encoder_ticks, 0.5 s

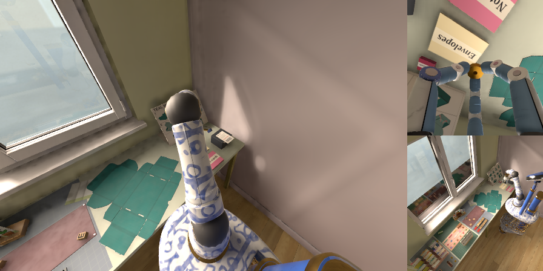R joints 23 34 -20 96 15 53 -139, 447 -299 911, 1 1 -100, 1 100 1, 18, tips 0 -17 145, 15 9 145, -14 8 145. Torso joints 508. Base. Head -46 44. Camera -3 91 1537, 50 -52 -69, -72 -69 0
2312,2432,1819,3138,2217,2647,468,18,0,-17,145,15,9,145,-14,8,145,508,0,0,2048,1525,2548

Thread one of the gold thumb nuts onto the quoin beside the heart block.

2701,2385,2143,3196,1985,2617,89,4,0,-7,140,0,0,137,-1,1,138,508,0,0,2048,1525,2548
